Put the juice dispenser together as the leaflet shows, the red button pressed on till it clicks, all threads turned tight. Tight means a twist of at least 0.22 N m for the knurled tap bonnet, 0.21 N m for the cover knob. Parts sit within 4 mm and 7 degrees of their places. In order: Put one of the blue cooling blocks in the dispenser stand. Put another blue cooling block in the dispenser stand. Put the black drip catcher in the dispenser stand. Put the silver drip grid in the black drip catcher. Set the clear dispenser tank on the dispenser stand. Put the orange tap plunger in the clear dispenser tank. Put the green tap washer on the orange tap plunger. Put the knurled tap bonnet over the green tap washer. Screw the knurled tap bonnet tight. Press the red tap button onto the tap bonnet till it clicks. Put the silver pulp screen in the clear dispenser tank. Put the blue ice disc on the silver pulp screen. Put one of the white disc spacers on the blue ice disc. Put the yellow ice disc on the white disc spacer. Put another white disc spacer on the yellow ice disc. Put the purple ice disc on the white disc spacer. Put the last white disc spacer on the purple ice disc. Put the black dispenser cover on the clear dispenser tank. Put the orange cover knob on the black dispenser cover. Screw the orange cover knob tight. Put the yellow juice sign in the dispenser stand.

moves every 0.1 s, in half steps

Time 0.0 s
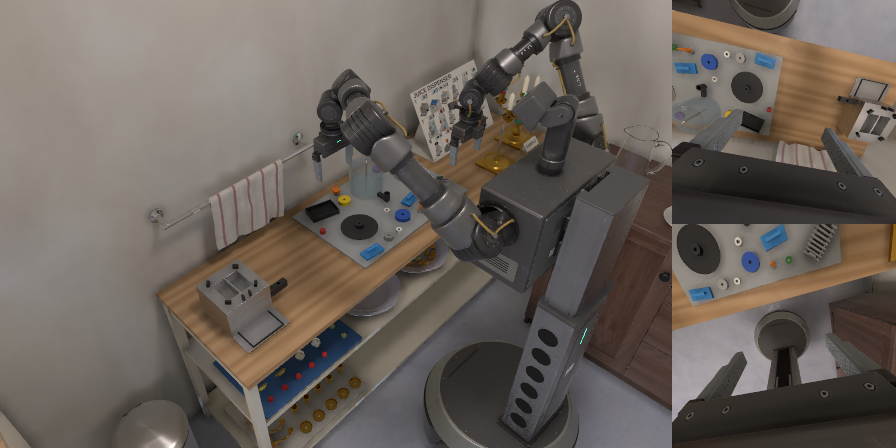C541 R593756614500600500574500567110e650657632 L490746587500600500426500433110e512673527

hold
R500494500 L500494500
R500482500e500482500 L500482500e500482500
R500466500e499466502 L500466500e498466499
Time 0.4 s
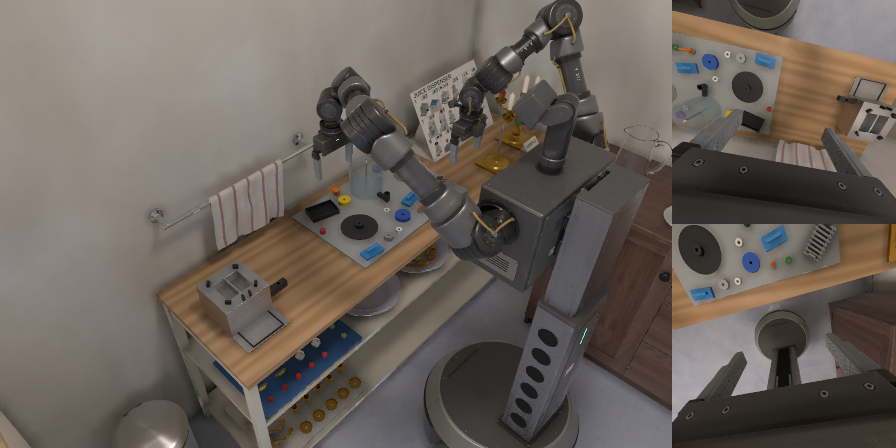C541 R593753614500600500574500567110e650656631 L490744587500600500426500433110e512671527

R501454498e500454500 L503452499e500454500
R501446498e507454497 L501446498e506452502
R500450500e504456498 L500450500e504454501
R502458501e500458500 L500458500e500458500
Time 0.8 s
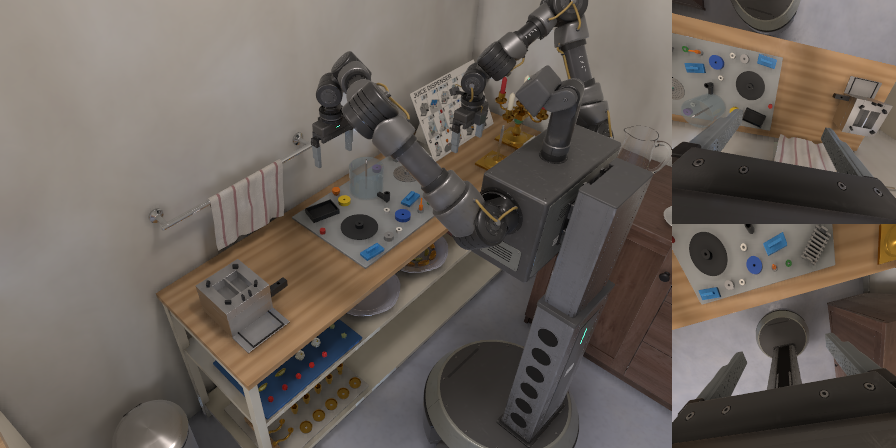C541 R593743614500600500574500567110e651646631 L490733587500600500426500433110e513661528

R502460501e500458500 L500458500e498458499
R500458500e500458500 L500460500e500458500
R500462500e497460501 L500462500e497460501
R501472498e492464504 L500472500e494466498
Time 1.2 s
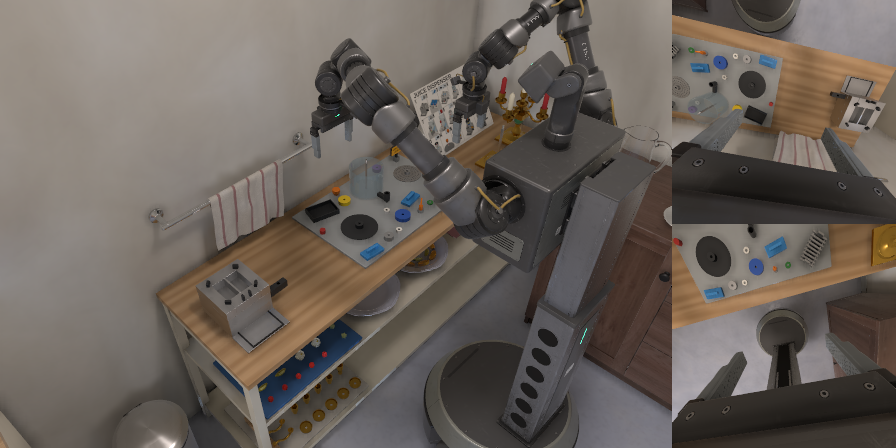C541 R593735614500600500574500567110e651637631 L490725587500600500426500433110e513653528

Re492480504 L500486500e494480498
hold
R499500502
hold
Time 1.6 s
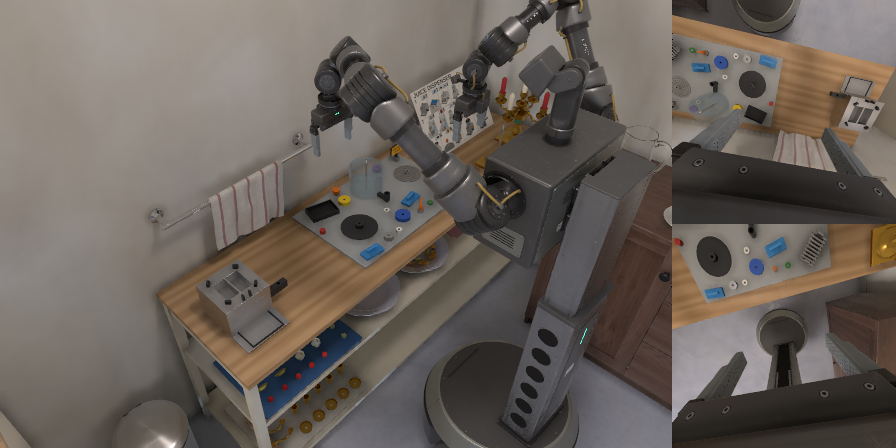C541 R593734614500600500574500567110e650635632 L490724587500600500426500433110e512650527

hold
R519498515 L517516507500508500460
R536496532e539510531 L532536517500518500460
R553496547e560518547 L546558528500528500460
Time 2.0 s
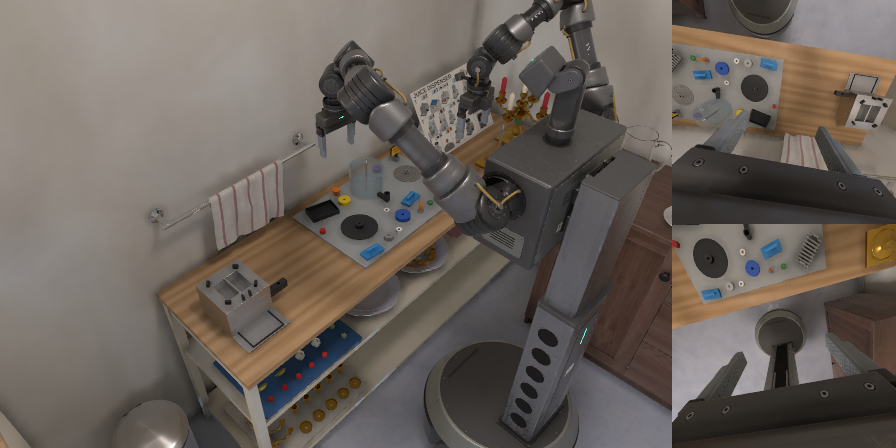C541 R598733618500600500574500567110e654635635 L494729589500600500420500440085e511652528

R562498558 L558570536500536500460
R558498553e565518539 L565578536500540500460
R547496541e552522537 L566578535500540500461
R533496527 L564580534500540500500e487548544
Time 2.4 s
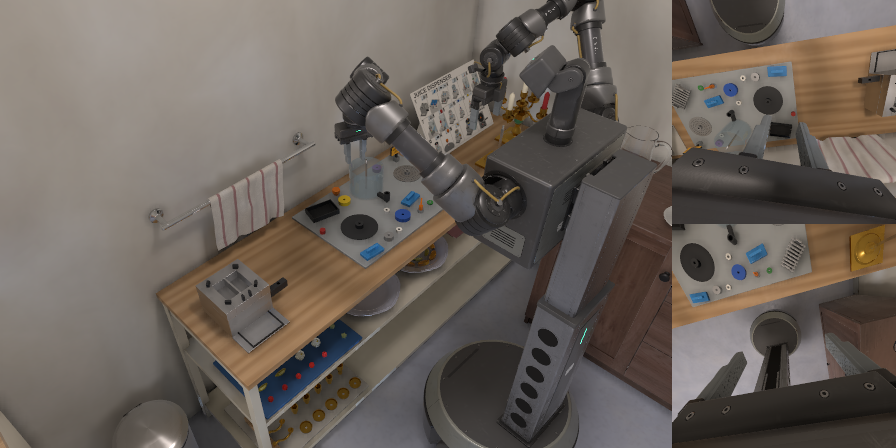C541 R609733627500600500574501567110e667640644 L506744596500600500408499462036e509658535

R519498518 L561580534501540498500
L560582536501540498500
R502500501 L562580537500540500500
L565578536500538500500
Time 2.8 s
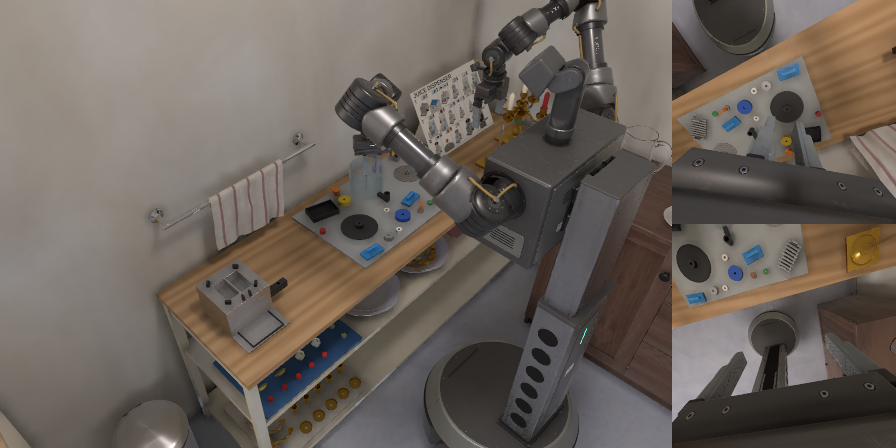C541 R611733630500600500574500567110e670641645 L521763605500600499400500494026e509668546

L568578536500540500500e524540562
L563578535502540501500e529540561
L561578534503540499500e532544560
L560574533501536498500
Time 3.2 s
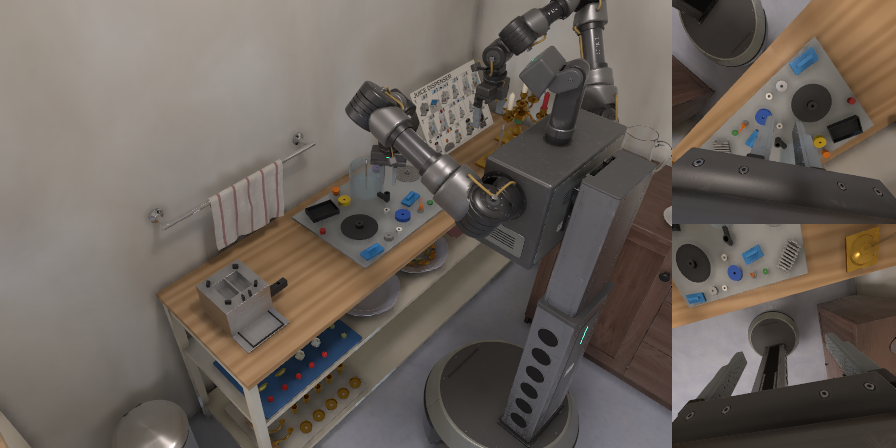C541 R611733630500600500574500567110e670641645 L534780612500600500403500523026e515677560

L555568530500534500500
L547558527500530500500
L537546520500524500500
L526532515503516499500
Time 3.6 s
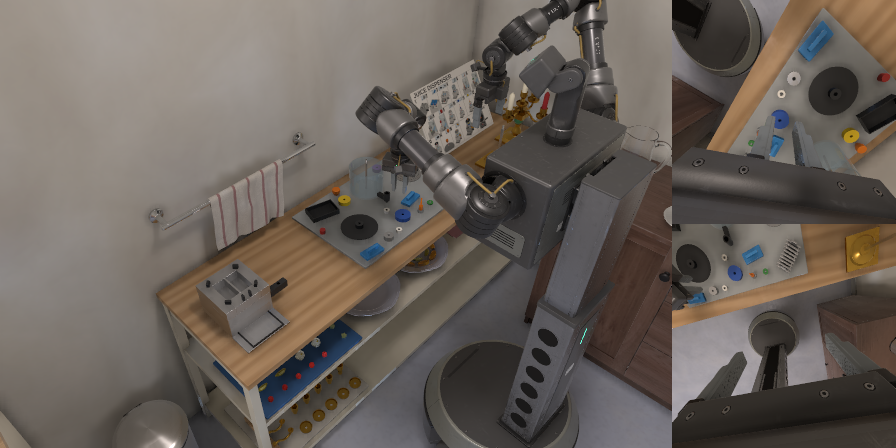C541 R611733630500600500574500567110e670641645 L543791617500600499409500541026e522686570

L516520508503510499500
L508510503500504500500
hold
hold
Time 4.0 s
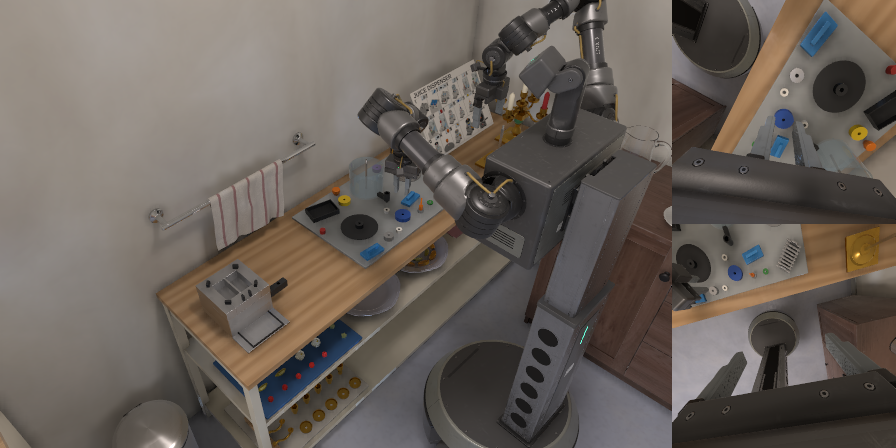C541 R611733630500600500574500567110e670641645 L545793618500600500410500545026e523689571

hold
hold
hold
L498498499
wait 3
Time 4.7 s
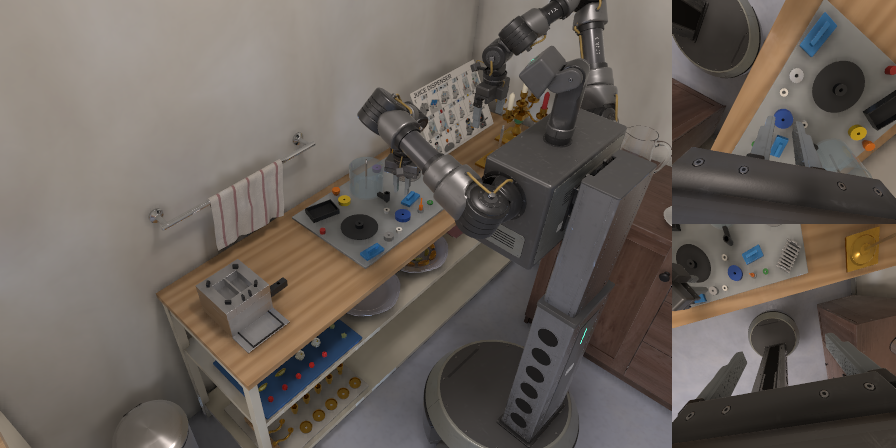C541 R611733630500600500574500567110e670641645 L545793618500600500410500544026e523688571

B502500504
B507500517
L497500501 B514500535
R492500502 B521501551
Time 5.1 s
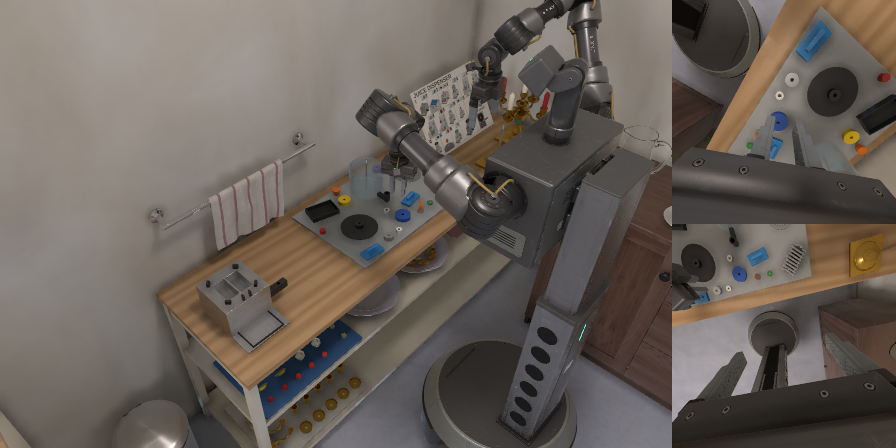C541 R606733630499600500571500570110e663641649 L540793616499600500408499540026e519688568

L491504499 B526501562
B527502565
B526502562
B522501553
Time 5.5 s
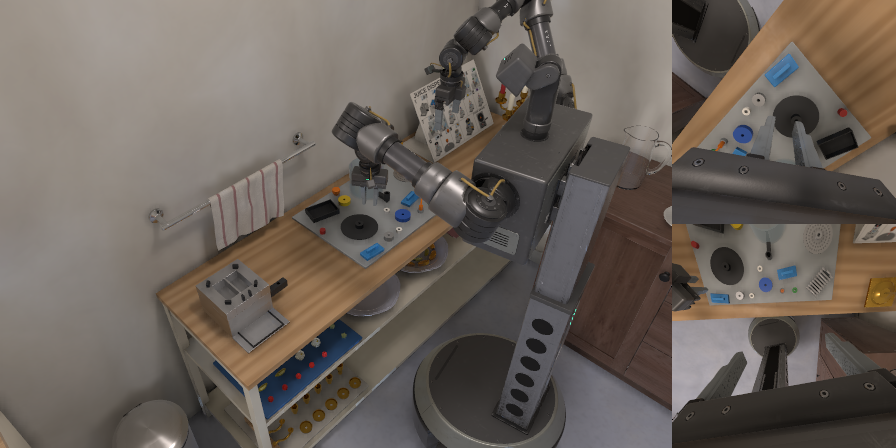C541 R576733630500600500556500583110e631641659 L515794603500600500402500522026e505688552

B516501537
B508500520
L506498502 B502500502
R509500501 L505498503 B500500484
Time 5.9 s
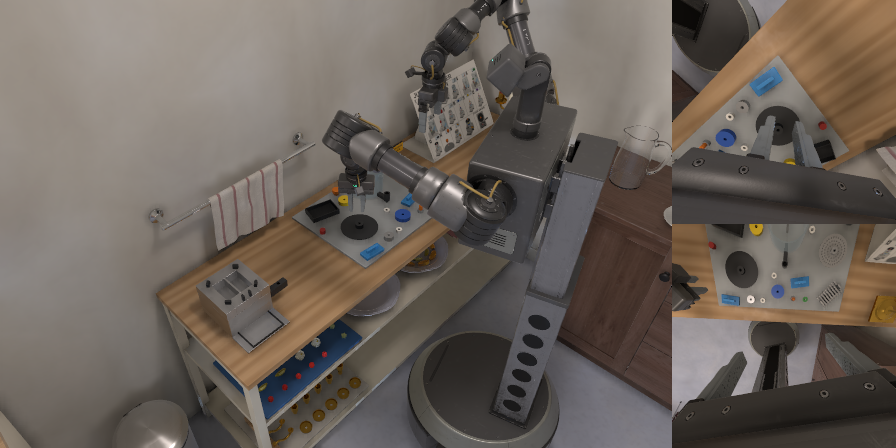C541 R566733629500600500551500586110e619641661 L507794598500600500401500515026e501688546

B500500469
L502498504 B500500455
R499500504 B500500443
B500500434
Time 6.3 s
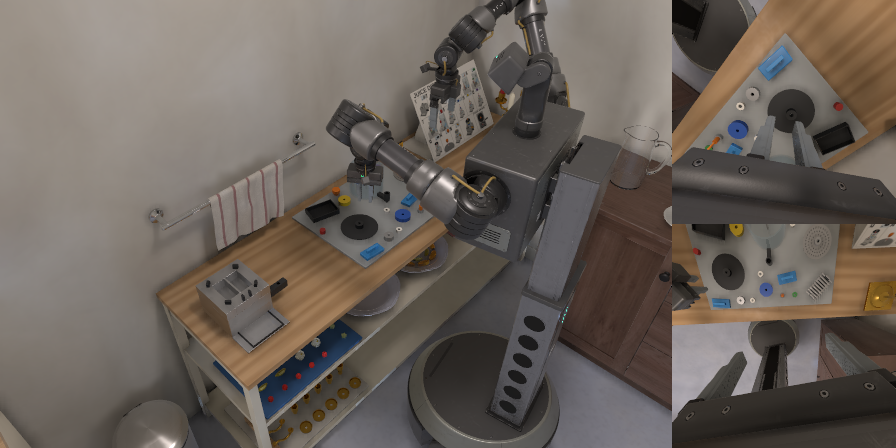C541 R579733635500600500561500579110e634641661 L516793612500600500404500527026e503689561

B500500429
L504498501 B500500426
B500500427
R501500498 L500500500 B500500432
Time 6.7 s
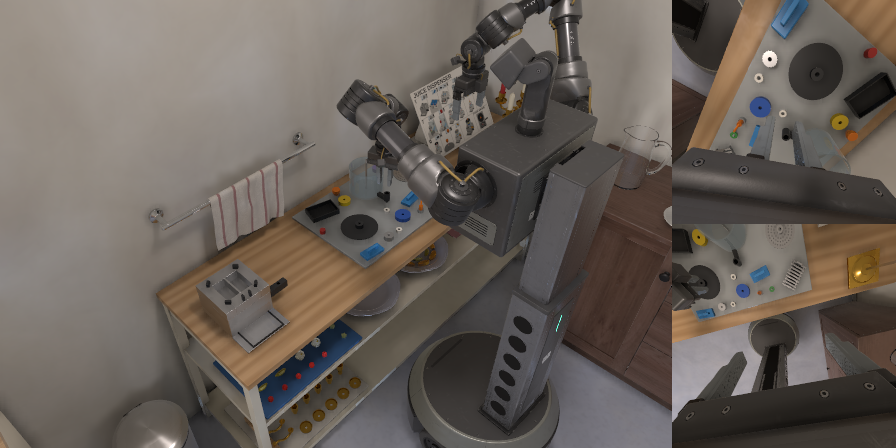C541 R601733642500600500576500564110e660641656 L534793633500600500412500547026e511689587

B500500441
B500500452
B500500464
L497500498 B500500479
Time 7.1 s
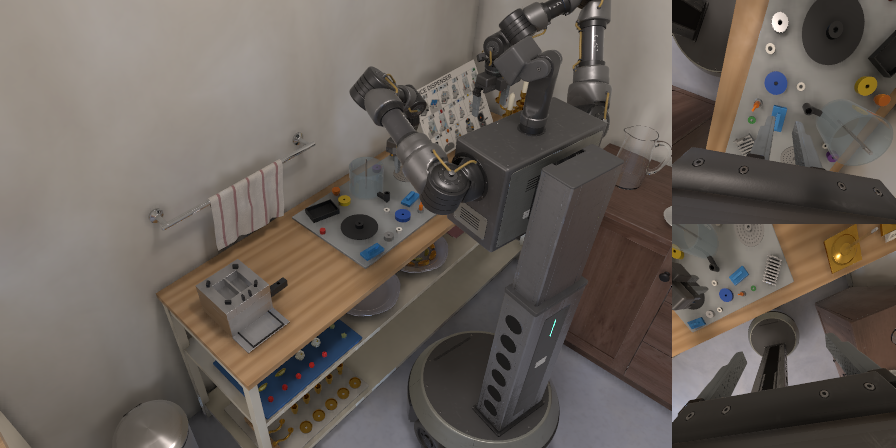C541 R617733644500600500585500552110e677641649 L550793645500600500420500560026e519689603

R496500499 L497500498
L495500497
hold
hold
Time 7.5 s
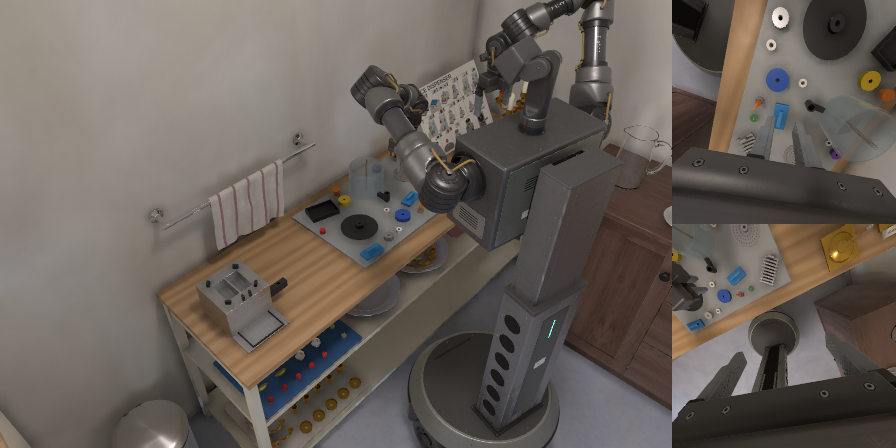C541 R617733644500600500586500551110e678641648 L550793646500600500421500561026e520688604

hold
hold
hold
hold
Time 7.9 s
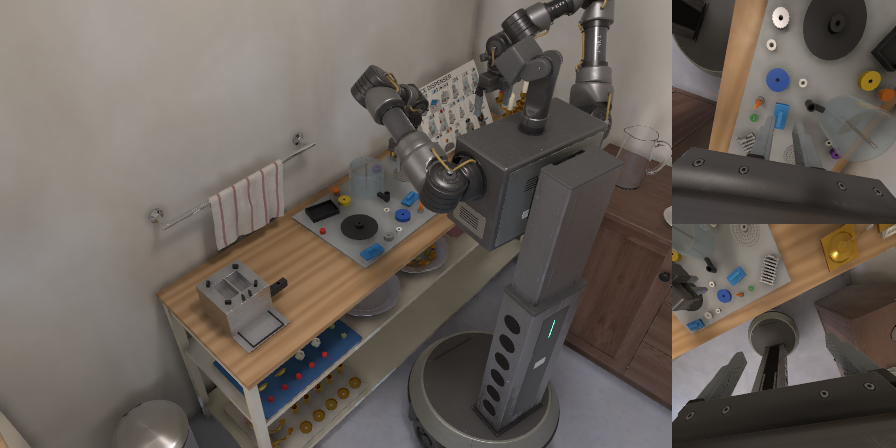C541 R618733644500600500586500551110e678641648 L550793646500600500421500561026e520688604

L504522508
L512546518
L522570529
L526586537e530592527
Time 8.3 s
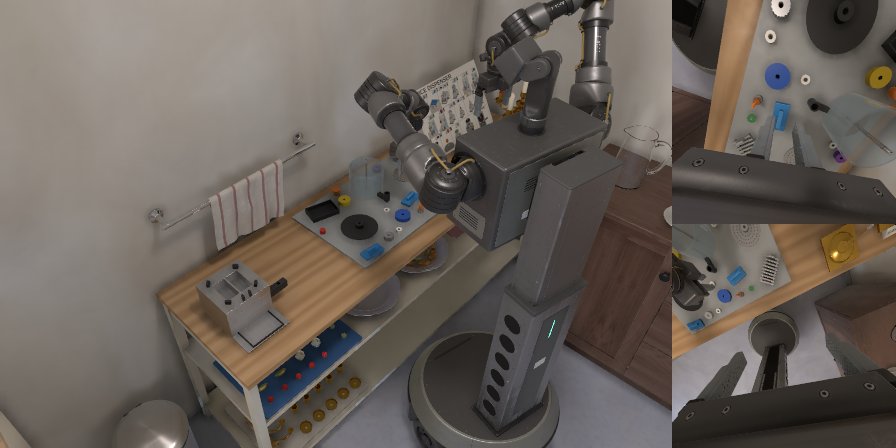C541 R617733644500600500586500551110e678641648 L552802649500600500421500561026e523696607

L528592538500498500500e534608525
L523586534e537604517
L520572528e537584510
L517558521e533572508
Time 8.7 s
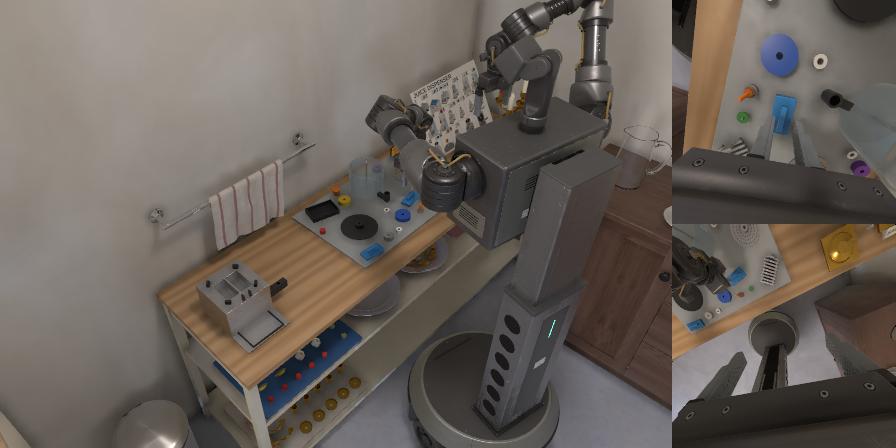C541 R617733644500600500586500551110e678641648 L557818656500600499420501560026e531717611

L513540516e525550502
L507524512e516528498
L504512505e509518501
Le499506497
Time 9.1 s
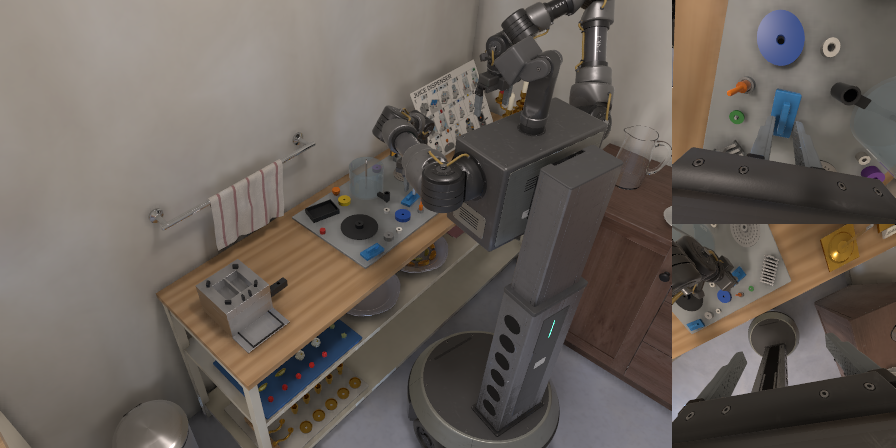C541 R618733644500600500586500551110e678641648 L559826659500600500420500560026e535725612

hold
hold
L500500500
hold
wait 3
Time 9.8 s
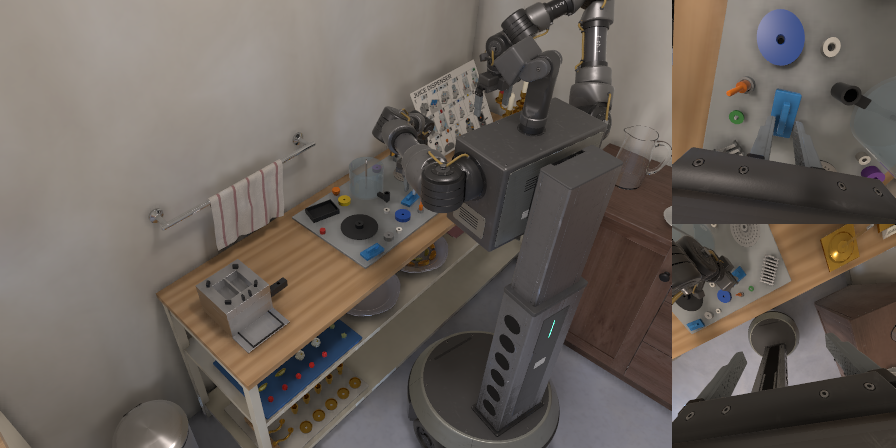C541 R617733644500600500586500551110e678641648 L559826659500600500420500560026e535725612

L501516498
L501530498
L501530498
L500518500
